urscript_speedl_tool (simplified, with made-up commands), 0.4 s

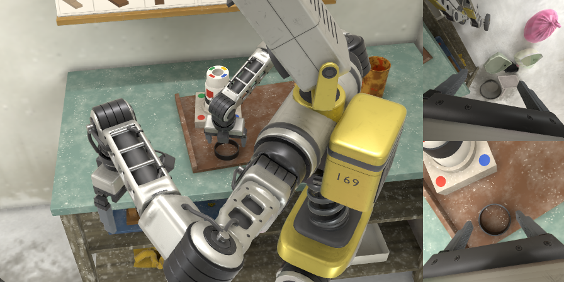R 22 1155 1192, 6 94 34, 98 0 -17, 94. L -170 782 643, 0 100 0, -49 0 -87, 110. Base. Camera 1216, -1 70 72, 100 2 0

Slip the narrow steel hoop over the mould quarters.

right: speedl(in_tool([-0.019, 0.000, 0.050, -0.01, -0.02, 0.00]), a=5)
right: rq_move(36)
left: speedl(in_tool([0.000, 0.000, 0.000, 0.00, 0.00, 0.00]), a=5)
left: rq_move(0)
set_base([0.000, 0.000, 0.000])
